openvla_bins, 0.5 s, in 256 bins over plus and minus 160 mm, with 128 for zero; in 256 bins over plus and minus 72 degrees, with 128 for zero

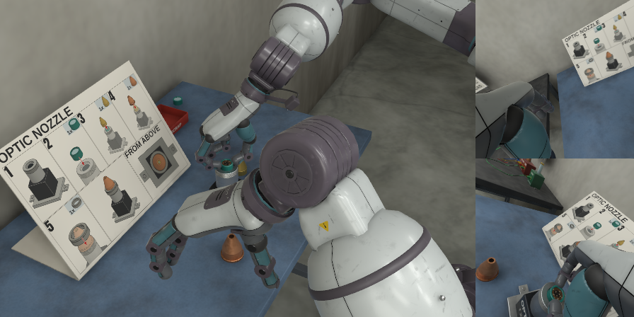R -26 16 1214, 0 80 60, -95 18 -24, 10, tips 24 36 133, 26 79 135, 9 54 80. L -26 149 752, 3 79 61, 97 13 -21, 119, tips 21 14 152, 30 -130 154, 6 -130 154. Base. Camera 1674, -3 -79 -61

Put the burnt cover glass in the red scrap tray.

128 89 134 128 127 127 0 128 128 128 128 128 128 128 130 128 128 128 128 128 128 128 255 128 128 128 128 128 128 128 128 128 128 128 128
